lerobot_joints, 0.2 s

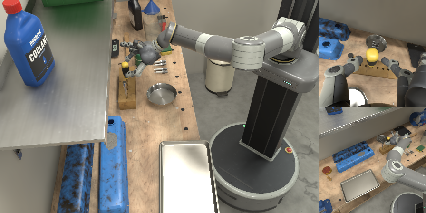R joints -6 70 -79 117 114 64 -25, 498 -532 184, 52 -58 -63, -64 -75 17, 52, tips 0 -40 176, 30 125 157, 0 35 179, -30 125 157. Torso joints 845. Camera 1221 330 1107, -50 -46 -73, -65 76 -4
{"j1.pos": -6.0, "j2.pos": 70.5, "j3.pos": -79.1, "j4.pos": 117.1, "j5.pos": 114.0, "j6.pos": 64.0, "j7.pos": -25.1, "grip.pos": 34, "thumb_x.pos": 0.0, "thumb_y.pos": -40.3, "thumb_z.pos": 176.3, "index_x.pos": 30.3, "index_y.pos": 124.7, "index_z.pos": 156.8, "middle_x.pos": 0.0, "middle_y.pos": 35.3, "middle_z.pos": 178.6, "ring_x.pos": -30.3, "ring_y.pos": 124.7, "ring_z.pos": 156.8, "t1.pos": 844.7}

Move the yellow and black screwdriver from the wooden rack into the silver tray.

{"j1.pos": -5.8, "j2.pos": 70.8, "j3.pos": -78.8, "j4.pos": 116.8, "j5.pos": 114.5, "j6.pos": 63.9, "j7.pos": -25.1, "grip.pos": 27, "thumb_x.pos": 0.0, "thumb_y.pos": -34.2, "thumb_z.pos": 175.3, "index_x.pos": 30.3, "index_y.pos": 124.8, "index_z.pos": 156.7, "middle_x.pos": 0.0, "middle_y.pos": 29.3, "middle_z.pos": 177.6, "ring_x.pos": -30.3, "ring_y.pos": 124.8, "ring_z.pos": 156.7, "t1.pos": 844.7}
